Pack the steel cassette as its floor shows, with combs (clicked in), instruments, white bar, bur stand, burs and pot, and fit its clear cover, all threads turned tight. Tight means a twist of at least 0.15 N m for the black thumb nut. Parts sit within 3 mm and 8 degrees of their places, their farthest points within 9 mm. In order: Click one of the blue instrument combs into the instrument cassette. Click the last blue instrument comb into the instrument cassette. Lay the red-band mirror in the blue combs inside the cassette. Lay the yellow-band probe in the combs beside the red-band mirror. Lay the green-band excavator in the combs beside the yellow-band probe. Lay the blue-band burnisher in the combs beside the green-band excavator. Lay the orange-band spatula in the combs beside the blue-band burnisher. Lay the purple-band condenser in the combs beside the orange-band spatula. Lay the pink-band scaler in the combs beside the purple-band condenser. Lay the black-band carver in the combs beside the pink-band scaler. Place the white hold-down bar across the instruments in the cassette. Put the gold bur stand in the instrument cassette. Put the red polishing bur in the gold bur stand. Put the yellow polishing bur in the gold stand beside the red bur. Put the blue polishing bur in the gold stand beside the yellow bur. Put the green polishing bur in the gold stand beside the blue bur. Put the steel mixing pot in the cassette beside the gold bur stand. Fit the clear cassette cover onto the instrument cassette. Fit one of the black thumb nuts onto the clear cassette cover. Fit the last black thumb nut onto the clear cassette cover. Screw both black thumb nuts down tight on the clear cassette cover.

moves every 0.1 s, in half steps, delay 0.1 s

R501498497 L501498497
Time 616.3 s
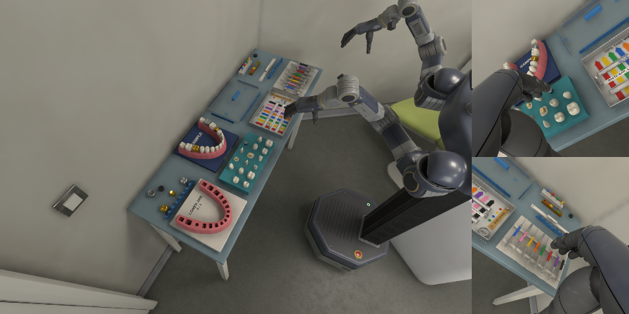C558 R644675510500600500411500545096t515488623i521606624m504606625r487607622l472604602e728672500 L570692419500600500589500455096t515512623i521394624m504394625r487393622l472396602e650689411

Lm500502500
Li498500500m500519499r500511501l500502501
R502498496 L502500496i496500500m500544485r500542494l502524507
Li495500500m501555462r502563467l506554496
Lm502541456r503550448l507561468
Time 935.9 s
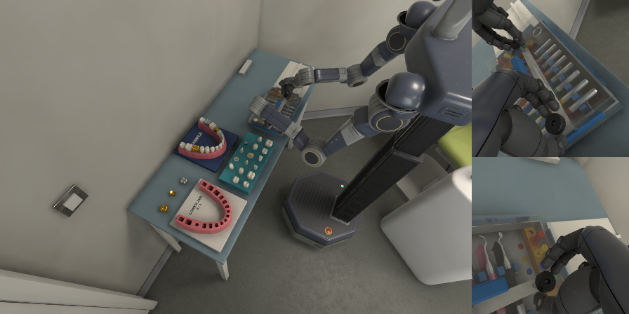C558 R572738501500600500473500596030t515524624i524569625m506570625r490540565l479539559e654705496 L545738452500600500442500419031t515476625i524431625m506430626r490460565l479462558e581703382

R504498499500414500500e578498512 L504498499500440500500
R503496501501400502500e576480541 L504500499500430500500
R503498501501390502500 L502500499498424501500
R503500501500394500500e546430604 L502500499498428501500
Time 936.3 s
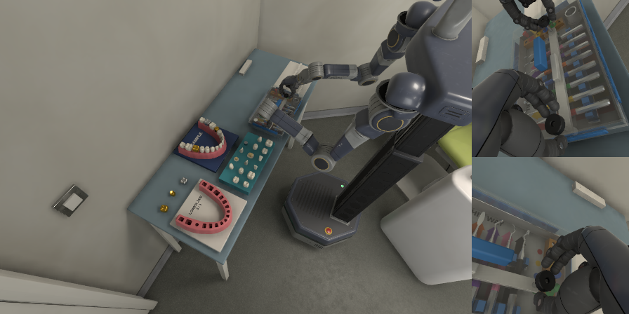C558 R572738500500600500422500563031t515524624i524570625m506570625r491540565l479539560e669703500 L545738451500600500481500402031t515477624i524431625m506430626r490460566l479461559e593708379

R504500502497402499500 L501498502500434500500
R502500503497408499500t500504501i500497501m500495500 L501500502500436500500t500495500i500503500m500506499
R501498502500414500500 L501500497500440500500
R500496500500418500500t500505500i500496500m500495500 L502498496501444502500i500503501m500505500
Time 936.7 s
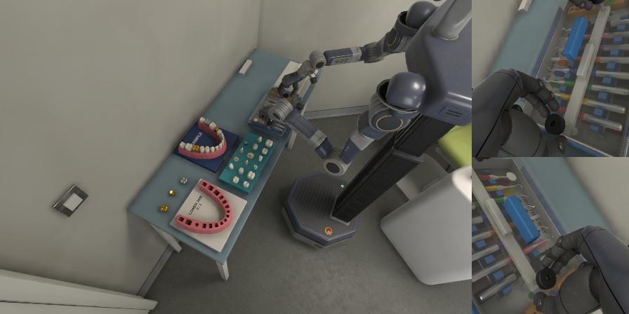C558 R573739501501600500400501491029t515524624i524570625m506568625r491540565l479539560e675686522 L545738452501600499533499406029t515476624i524431625m506432625r490460566l479461559e604710376

R497496499498426501500t500503499i500498499m500498499 L503498498501448502500t500497500i500503500
R499496498498438501500t501509497i500495498m500496498r500500499l500500498 L503500498500456500500t500499500i500499500m501500500
R501496497498464501500t501514496i499492498m500494497r500500497l501500497 L503500498500472500500t501495499i500501500m500502499r500499499l500500499
R501496497500498500500t501514496i499491498m500493497 L503500498500492500500t502493498i500501499m500503498r500500497l500500497
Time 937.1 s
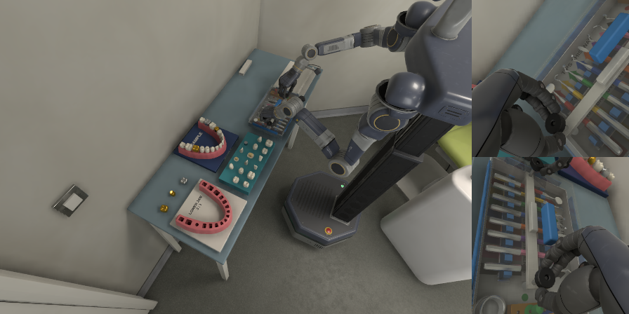C558 R573739501500600500420500441021t515530624i524568625m506565625r491540565l479539559e667674532 L545738452500600500567500425023t514472624i524434625m506435626r490460566l479461559e609711375

R502496496500532500500t501511497i499492498m500494498r500500497l501501497 L503498498500508500500l501500497
R502496496500558500500t501508498i499494499m500495499r500500497 L502498499500516500500t502493498i500503499m500505498r500500497
R502496496500572500500t503509497l500500498 L502498499500520500500t502491498i499504499m500507498r500500497l501499498
R502498496500578500500t503511497i499493499m499494498r499500497l500500498 L502498499500524500500t501489497i499505499m500507498l500500498
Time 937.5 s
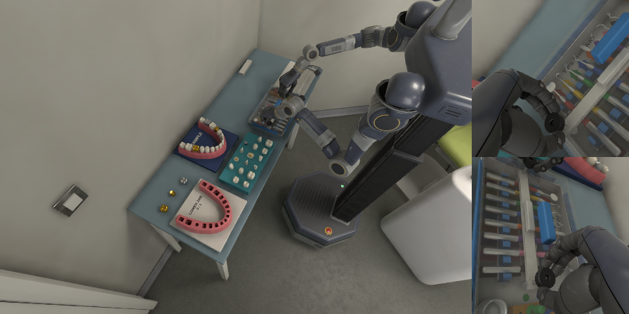C558 R573739501500600500410500457018t514532624i524566625m507564625r491540561l479540555e670676531 L545738452500600500565500424021t515471624i524435624m506435625r490460563l479461556e609711375

R501496497500576500500t504513496i499492498m499493497l500500498 L502498499500522500500r500500497l500500498
R501496497501560502500r500501497l500501498 L502498499502516499500t500487497m500507498l500500498
R501496497501540502500t502508498i499495499m500496499r500500499l500500499 L503498498502510499500t500492498i500503499m500504498
R499496498502520499500t500501500i500499500m501500500r500500501l500500501 L503498498500506500500t500499500i500501500m500501500r500500501l500500501
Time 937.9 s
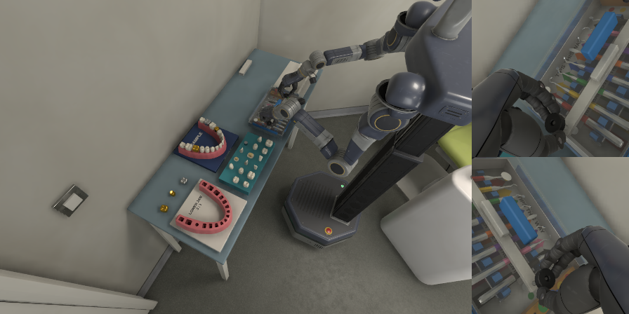C558 R573739501500600499401500511018t514531624i524566625m506563625r490540558l479540553e675690518 L545738452500600500552500415020t516470624i523436625m506436625r490460559l479460554e608711375

Rt500499500i500502500m500502500 Lt500501500i500499500m500499500
Rt500498500i500503500m500503500 Lt500503500i500497500m500498500
Rt500498500i500505500m500504500 Lt500503500i500497500m500497500
Rt500498499i500503500m500504500
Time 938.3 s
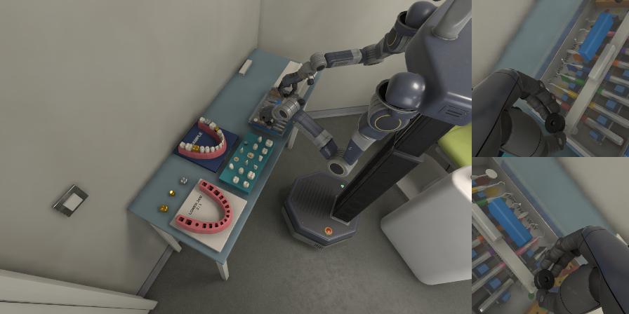C558 R573738501500600500401500517023t513529624i524567626m506565625r490540559l478540554e674691518 L545738452500600500551499414023t515472624i523434625m506435625r490460560l479460555e608711375

Li500501500
Rt501498500m500502500r500500502l500500502
Rt501498501r500501503 Lt500501500i500499500m500498500r500500502l500500502
Rt501498501r500500504 Lr500499504l501501502
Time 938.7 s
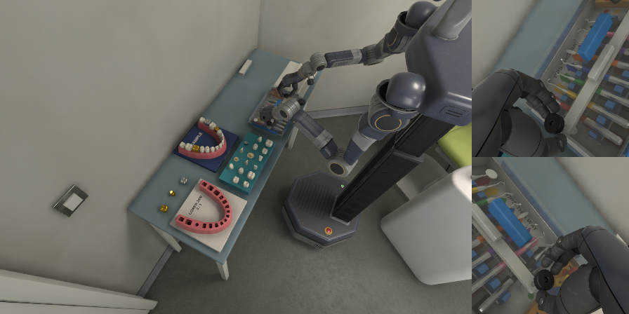C558 R573738501500600500401500517028t513527623i524570626m506569625r490540560l478540554e674691518 L546738452500600500551499414027t515474624i523433625m506432625r490460560l479460555e608711375

Rr500500504l500500502 Lt500502500l501501503
R503498498t501499500r500500502 Li500499501r500500502l500500502
Rr500500502 Lr500500502l500500502
R502498499500494500500l500500502 L502498499500494500500i500499500
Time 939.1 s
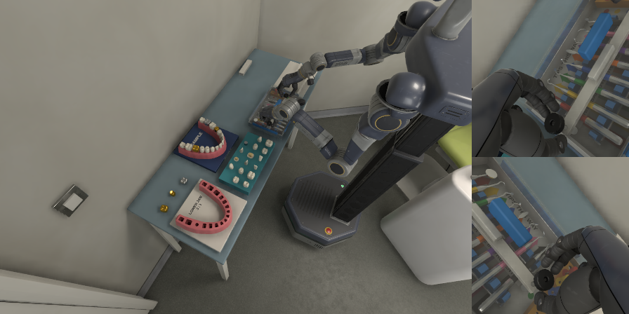C558 R573738501500600500401500517030t514525624i524570626m506570625r490540564l478540557e674691518 L545738452500600500551499414030t515476624i524431625m506431625r490460564l479461558e608711375

R501500497500482500500 L500498500500482500500l500500501
R501500497498462501500r500500501l501499502 L502500499500464500500
R501500497498440501500 L502500499500440500500
R502498499500426500500 L502498499501426502500
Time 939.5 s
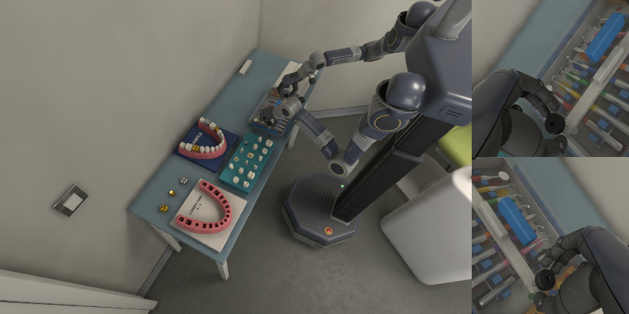C558 R573738501500600500400500501031t515524624i524570626m506570625r490540566l478540559e674686522 L545738452501600499563499422031t515476624i524430625m506431625r490460566l479461559e609711375

R500498500500424500500 L502498499499422503500
R500498500498424501500 L500500500500424500500
R499498498498422501500 L497498499500422500500
R498496497499414503500 L499498498500414500500
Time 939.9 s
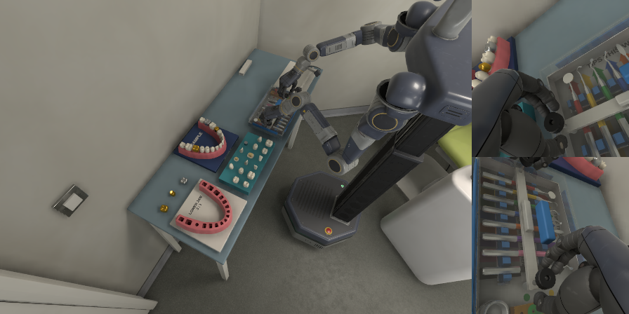C558 R573739501501600500415501448031t515524624i524570626m506570625r490540566l479539560e667671534 L546738452500600500595500468031t515476624i524430625m506431625r490460566l479461559e607711377

R498496494498414501500t500504500i500494500m500495500 L502498499501414502500t500496500i500504500m500505500
R499496496498430501500 L502498499500432500500e458484548
R501498497500454500500t500504500i500494500m500495500 L501498497500456500500t500496500i500504500m500505500
R502498496501480502500t500504500i500495500m500496500 L501498497500480500500t500496500i500504500m500500499
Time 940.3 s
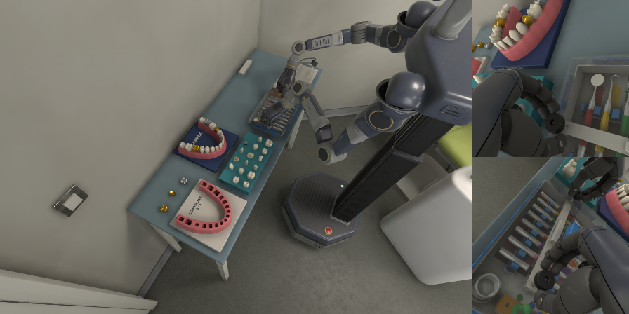C558 R572738501500600499459499409024t515527624i524566626m506566625r490540566l479539560e654671533 L545738452500600500596500527026t515474624i524433625m506433626r490460566l479461559e598708388

R503498498501500502500i500499499 L503500498500498500500i500504500
R503500498500514500500t500503499i499496499m500499499 L503500498500512500500t500498500i500501500m500503499
R503500498500530500500t502515496i498491497m500494497r500500498l500500498 L501500497500528500500t501487496i499506498m500509497r500500498l500500499
R503500498502552499500t503521493i498488497m500490496r500500497e544502504 L501500497502548499500t502476491i498512496m500514495r500500497l501500497
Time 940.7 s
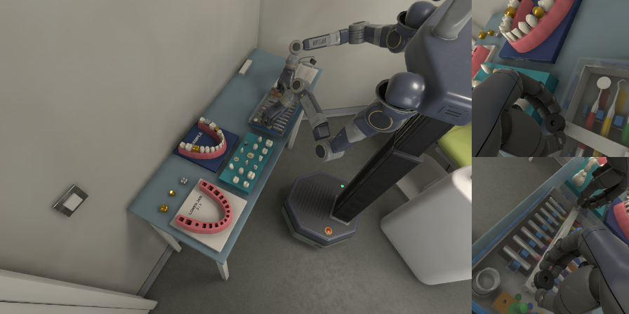C558 R572738501500600499463499407021t514528624i524565626m506563625r490540566l479539560e654671533 L545738452499600500595501532022t515471624i524435626m506434625r490460566l479461559e597708389

R503500498502568499500i498488496l501500497 L503500498502560499500
R503500498500574500500t504522492i498487496m499490496r500500497 L502500499500566500500t501481493i499509497m500510496r500500497l501499497
R503502498500574500500t505525491i498485495m499488495r500500497l501501497e543494503 L502500499500566500500r500500497
R503502498500572500500t505527489i498484494m499487494r500500497 L502500499500564500500t500482494l500500498
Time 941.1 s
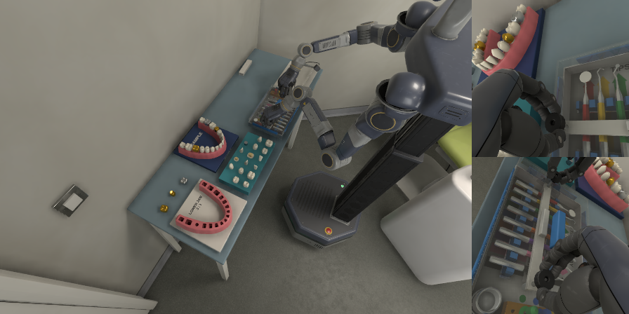C558 R572738501500600500425500434017t514530624i524563625m506563625r490540563l479539557e665672533 L545738452500600500600500490018t516469624i524436625m506436625r490460562l479461556e603710380

R502502496500570500500t505526490i498485495m500488495r500500497l500500498 L502500499500564500500i498509497r500500497l500500498
R503502493500572500500t505525490r500500497l500500498 L502500499500564500500m499510497l500500498
R503502493500574500500t506524491i497486495m500489495l500500498 L502502499501566502500r500499497l500499498
R501502494500574500500t506522492i497487496m499490496r500501498l500501498 L501502497502566499500t501479492m500510496l500499498
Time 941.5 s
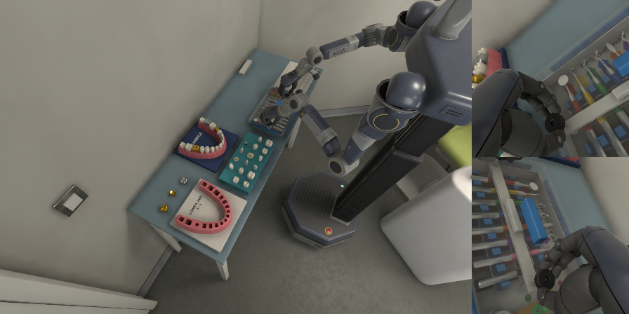C558 R573739501500600500402500481017t513531624i525563625m506562625r491540559l479540554e671675531 L545738452500600499583499445018t516470624i524437625m506436625r491460559l479460553e609711375

R501502494500574500500t506521493i497488496 L501500497502566499500t501475491i499510497m500511496
R499500496500576500500t506520493m499491496r499501499l500501499 L502502499500568500500t501475490i498511496m500512495r499499499l500499499
R499500496502576499500i498489496r499501499l500501499 L502502499500568500500t499481494i499508498m500508497r499499499l500499499
R499502496502574499500t507520493 L502500499500568500500t498479492i499509497m501509496
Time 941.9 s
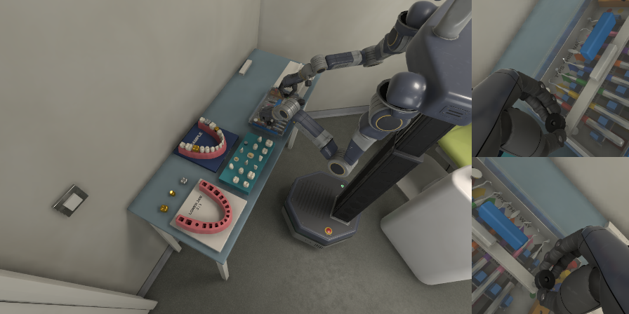C558 R573738501499600499407500536017t513530624i524563625m506562625r490541557l479541552e673694514 L545738452500600500547500411017t517469624i524437625m505438625r490459557l479459552e607711375

R501502497500574500500t509521493r500501499e451542439 L502500499500568500500t498476491i499511497m501511496r500499499
R501500497500576500500t511524492i498489497m500489496r500501499 L502500499500566500500t497473489i498512496m500512495
R501500497502572499500t512526490i498488496m500488495r500502499 L502500499500562500500t495473489
R502500499502556499500 L502500499500548500500t494474489
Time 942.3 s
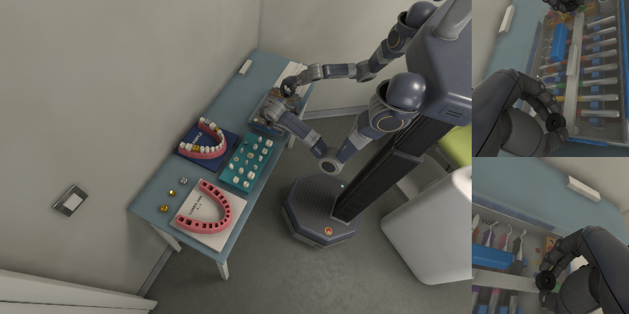C558 R572738500499600499440500580018t510530623i524561625m506564625r490542556l478541551e663703501 L545738452499600500498500400016t521469624i524437625m506438625r490458556l478458551e597709378

R503500498502536499500t512524491i498491496 L502500499500532500500t493474489i499513495
R504500499500518500500t512523492i498492497 L504500499500516500500
R504500499500506500500 Lt490475489
hold
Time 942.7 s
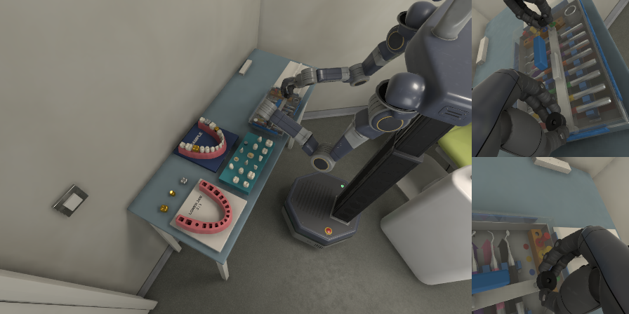C558 R572739500500600500465500594016t511531623i524561625m506564625r490543556l478541551e656704498 L545738452500600500473500404015t522468623i524437625m505439624r490457556l478458551e590707379

Rt513521492i497491497
R503500501500496500500t509514496i498494498m499491497 Lt495484495i499508498m501507497
R503500501500484500500t502503499i500499499m500498499e513498508 L502498499500494500500t498496499i500502499m500502499
R504498499500464500500t500499500i500501500m500501500 L503498498500484500500t500501500i500499500m500499500
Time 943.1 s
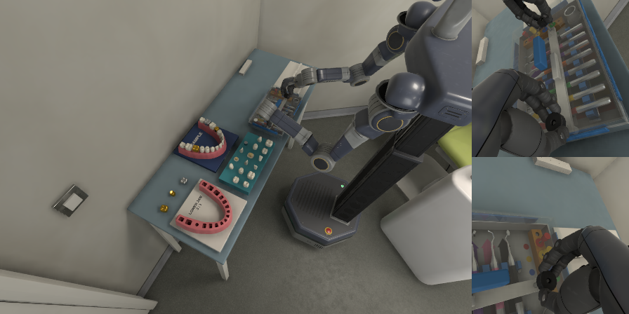C558 R572739500500600500462499593017t511530623i525561625m506564625r490543556l478541551e656704498 L545738452500600500474500403016t522468623i524436625m505438624r490457556l478458551e590707379

R504498502500436500500t500498500i500502500m501502500e557494520 L504498499500474500500t500502500i500498500m500498500
R503498501500414500500t500498500i500503500m500504500e568478543 L504498499500464500500t500503500i500497500m500497500
R503498501500402500500t499496500i500506500m500505500r500499501l500500501 L504498499500458500500t500503500i500496500m500497500
R504498502498398501500t501496500m500503500r500497503l500499503e551432593 L502498499500456500500i500499500
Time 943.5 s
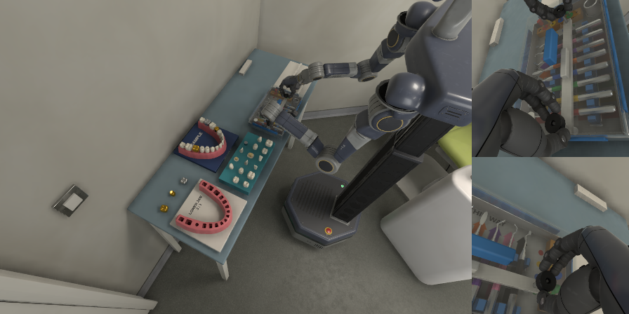C558 R572738500500600500421500561024t511527624i525564625m506568625r490543556l478541551e667702503 L545738452500600500496500400022t522471624i524433625m505435625r490457556l478458551e595709378

R503498501498402501500t503497501i499504501r500498506 L500498500500458500500m500499500
R503498501498408501500r500500505l501498505 L500498500500462500500
R502496499498416501500i499501500r500500503l500500503 L501498497500464500500t498502500i500499500m500498500r500501502l500501501
R500496500498424501500r500500502l500500503 L501498497500468500500t496502500m501498500r500503503l501503503
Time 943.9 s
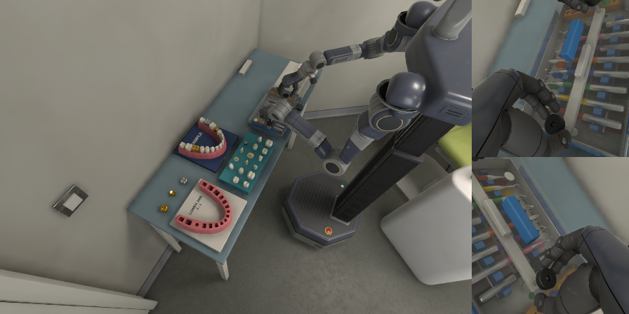C558 R573739501500600500400500494031t514523624i524569626m506570625r490541562l479540556e674685523 L545738452500600500527500404025t522473624i524433625m505433625r490458556l478458551e603710376

R497496499500428500500t501503500i500498500m500498500r500499504l500499504 L501498497500470500500t493501501i500499501m501501501r500502510l501502509
R497496499501436502500t501506500i500496500m500495500l501499503 L502498499498472501500t495498501i500503501m501504501
R499496498499446503500 L503500498498478501500t497497500l500500505
R499496498498464501500t500505500i499500500m500495500 L503500498501486502500t499495500i500506500m500505500
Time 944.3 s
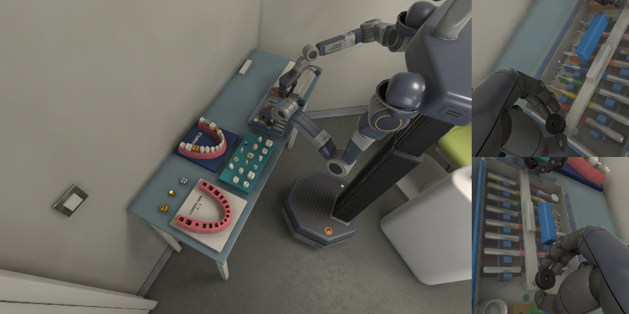C558 R573738501500600500416500446025t515527624i524567625m506567625r490540566l479539559e667670534 L545738452500600500548499412025t516474624i524433626m506434626r490460565l479461559e606711376

Rt500501500i500499500m500499500 Li500503500m500502500
R502498496500506500500t501510497i499494499m500495498r500500499l500500499 Lt501488497i499506498m500506497r500500498l500500499
R502498496500520500500t502522492i499488497m499491496r500500497l500500497 L501500497t502479493i498509497m500511495r500500497l501500497
R502500496500540500500t503525490i498487496m499488494l501500497e524518489 L501502497t503475491i498511496m500513494
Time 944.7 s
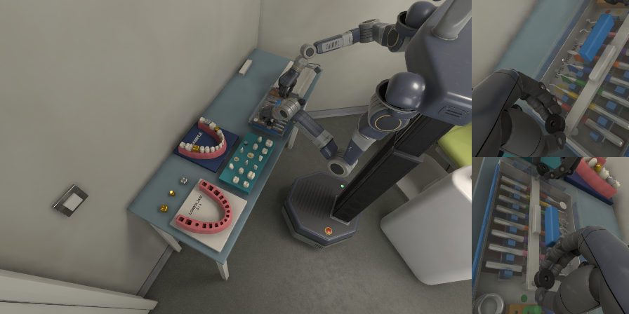C558 R573738501500600500419500441020t515530624i524566625m506565625r490540565l479539559e665670534 L545738452500600500551500414020t515471624i524437625m506436626r490460565l478461559e608711375

R502502496500562500500t503525491i498487496m499487495r500500497e535538476 Lt502480493i498509497m500510496r500500497l501499497
R502502496500574500500i498487496r500500497l501501497 L501502497t502479492m499511495r500500497
R501502497500576500500t508526490i498486496m500486495e527574448 Lt501481494m499510496l500500498
R498500501502568499500t512527489m500485494r500500497l500500498 Lr500500497l500500498
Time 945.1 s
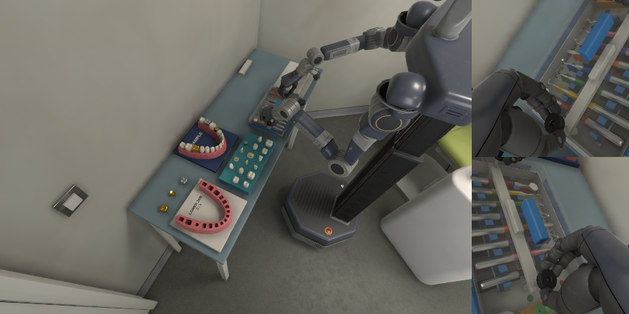C558 R573739500500600499402500483016t508533623i524564625m505564625r490540561l479540555e672677530 L545738452500600500551500414018t516470624i523437625m506436625r490460561l479460556e608711375

R499500503502552499500r500501497l500500498 Lt502478492i499511496m500512495l500500498
R499500503503532501500t516525491i497489496m499486494l500500498 Lt502475490i499512495m500513494r500499497l500499498
Rt517522492i497491497m499487495r500501498l500501498 Lt502472488i498513495m499514493l500499498
Rt518520493i497492497m499488495r499501498 Lt502472489r500499498l500499498
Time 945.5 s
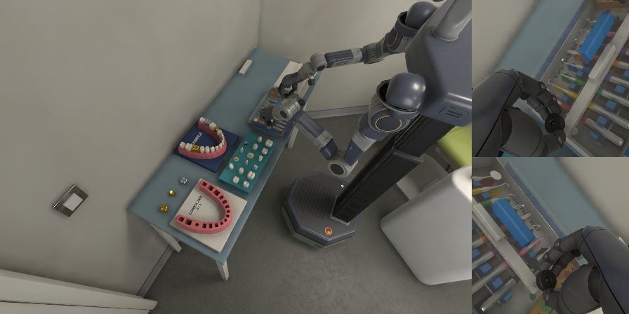C558 R573739500499600500401499515014t506533623i525562625m506564625r490541558l479540553e675689519 L545738452500600500551500414018t516470624i524437625m507436625r490459558l479460553e608711375

R501500502500502500500t519518494i497493498m500490496l500501499 Lr500499498
Rt517516495i498494498m500491497r500501499l500501499 Lm500514494l500499499
Rt514514496m500493497r500501499 Lt502474490
Rt506507499i499496499m500497499 Lt501487496i499506498m500507497
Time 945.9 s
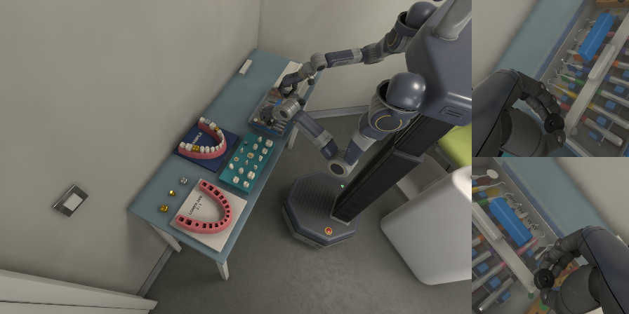C558 R573739501499600500401499515015t510533623i524564625m506563625r490542557l478541551e675690519 L545738452500600500551500414018t516470624i524437625m506437625r490458556l478459551e608711375

Rt499500500i500499500m500501500r500499500l500499501 Lt499500500i500499500m499500500r500500501l500501500
Rt499498500i500501500m500502500 Lt500501500i500498500m499498500
Rt500497500i500502500m500503500 Lt500502500i500497500m500497500
Rt501496500i500504500m500504500 Lt500503500i500496500m500496500
